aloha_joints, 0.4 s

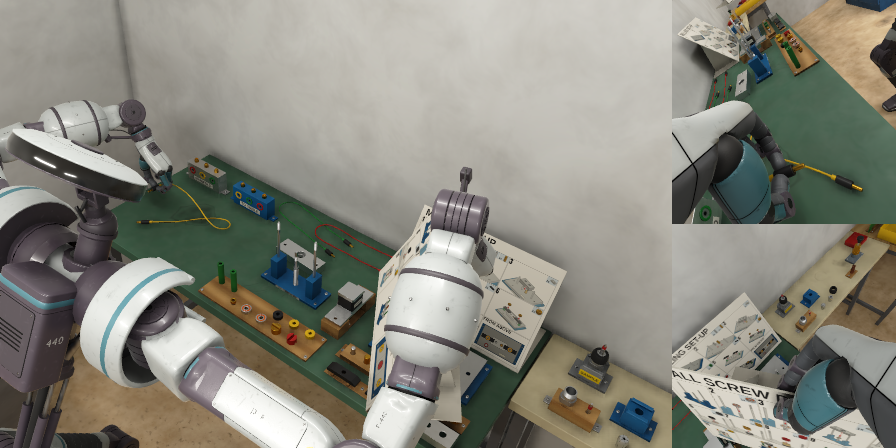R joints 126 97 -60 109 -83 100 -86, 517 -585 1284, 27 60 -75, 38 -78 -49, 0, tips 21 50 152, 29 66 153, 6 67 154. L joints 94 71 -69 91 114 -77 -73, 661 445 906, 0 6 -100, -4 100 6, 0, tips 23 -45 131, 27 -70 134, 9 -56 79. Torso joints 420. Base. Camera -432 -896 2150, 66 40 -63, 56 -83 6
[1.638, 1.246, -1.198, 1.592, 1.993, -1.343, -1.280, 0.00, 0.023, -0.045, 0.131, 0.027, -0.070, 0.134, 0.009, -0.056, 0.079, 2.204, 1.698, -1.046, 1.897, -1.455, 1.747, -1.508, 0.00, 0.021, 0.050, 0.152, 0.029, 0.066, 0.153, 0.006, 0.067, 0.154, 0.420, 0.000, 0.000, 0.000]

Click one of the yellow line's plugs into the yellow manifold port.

[1.649, 1.316, -1.247, 1.705, 1.785, -1.021, -0.654, 0.00, 0.028, -0.065, 0.121, 0.032, -0.050, 0.122, 0.009, -0.056, 0.079, 2.204, 1.697, -1.047, 1.895, -1.454, 1.749, -1.507, 0.00, 0.030, 0.091, 0.130, 0.029, 0.038, 0.138, 0.007, 0.051, 0.145, 0.421, 0.000, 0.000, 0.000]
